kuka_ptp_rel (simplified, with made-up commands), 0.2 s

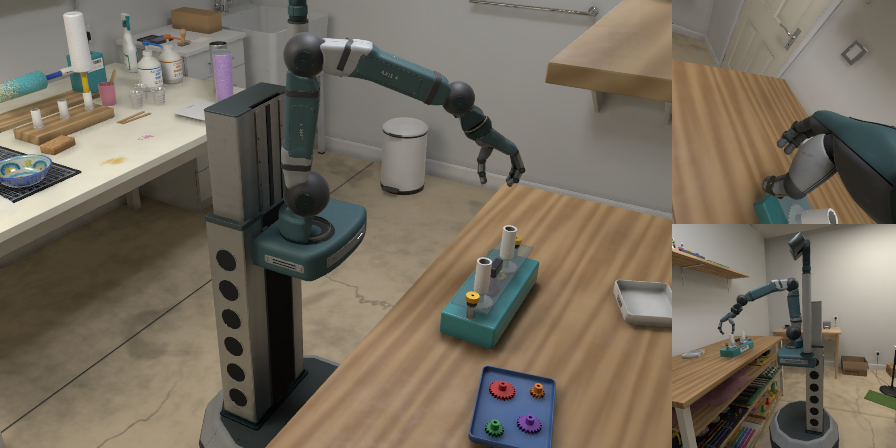R joints -26 -6 117 32 1, 466 219 209, 0 1 -100, 90 44 0, 46, tips 15 16 124, 23 77 125, 6 77 125. Torso joints 486. Base. Camera 861 -1313 925, -42 77 -48, 88 48 0

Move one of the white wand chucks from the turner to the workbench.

PTP_REL {A1 6.49, A2 0.92, A3 -0.67, A4 -0.33, A5 -0.17}
GRIP(46.1)
